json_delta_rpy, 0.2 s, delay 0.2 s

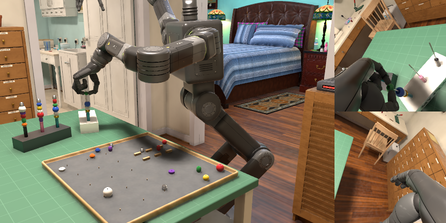R 417 -371 478, 0 0 -100, 100 0 0, 96, tips 15 -12 123, 21 106 124, 4 106 125, -13 107 122, -28 104 102. L 477 111 141, 0 1 -100, -97 24 0, 5, tips 18 -32 107, 19 -60 107, 7 -45 63, -10 -42 56, -22 -42 50. Base. Camera 479 1350 423, -24 -93 -28, -97 26 -1

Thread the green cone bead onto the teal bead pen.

{"left": {"position": {"x": 0.9, "y": 0.3, "z": -9.9}, "grip": 0.00}}
